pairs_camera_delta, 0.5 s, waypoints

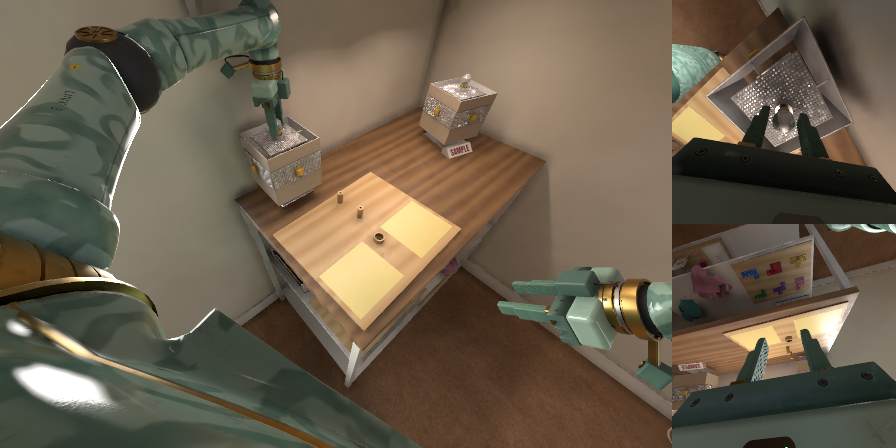R 308 126 419, -39 18 90, -75 50 -42, 46. L -156 -258 642, -2 64 77, 13 -76 63, 39. Base. Camera 571, 0 -63 -77

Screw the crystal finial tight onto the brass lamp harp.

R: position x=+0 y=+0 z=+0 | L: position x=+0 y=+0 z=+0 rotation rx=+0.3 ry=-9.1 rz=-11.1 grip=-39 | base forward=+0 left=+0 turn_left=+0.0
